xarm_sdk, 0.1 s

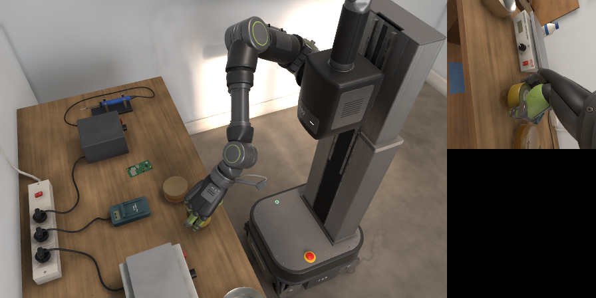R 509 137 44, 20 -32 -93, 82 57 -1, 54, tips 15 14 113, 26 84 113, 6 84 114, -12 46 57, -25 44 53. Camera 649 653 885, -25 -63 -74, -93 37 0
arm.set_servo_cartesian([509.4, 136.8, 43.7, -179.2, 22.0, 125.0])
arm.set_gripper_position(552)
arm.move_thumb(15.2, 13.7, 113.3)
arm.move_index(26.2, 84.1, 113.3)
arm.move_middle(6.4, 84.2, 114.1)
arm.move_ring(-11.9, 46.2, 57.4)
arm.move_little(-25.3, 44.0, 52.9)

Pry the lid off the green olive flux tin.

arm.set_servo_cartesian([511.6, 100.5, 71.5, -179.1, 22.0, 121.1])
arm.set_gripper_position(404)
arm.move_thumb(20.9, 57.6, 98.0)
arm.move_index(24.1, 63.2, 112.3)
arm.move_middle(5.7, 59.4, 108.0)
arm.move_ring(-11.9, 46.3, 56.5)
arm.move_little(-25.3, 44.0, 51.3)
